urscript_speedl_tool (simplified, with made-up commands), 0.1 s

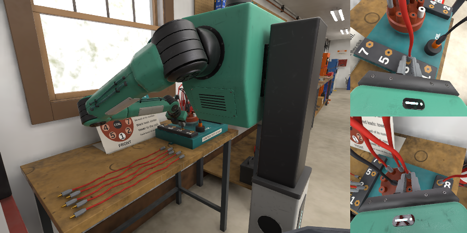R 87 268 1273, -68 72 16, 21 -1 98, 14. L 31 330 1062, 29 71 64, 89 4 -45, 14. Base. Camera 446, -1 26 97, 100 3 0

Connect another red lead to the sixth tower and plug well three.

right: speedl(in_tool([-0.040, -0.004, 0.037, 0.00, 0.00, 0.00]), a=5)
right: rq_move(255)
left: speedl(in_tool([-0.042, -0.002, 0.039, 0.00, 0.00, 0.00]), a=5)
left: rq_move(255)
set_base([0.000, 0.000, 0.00])
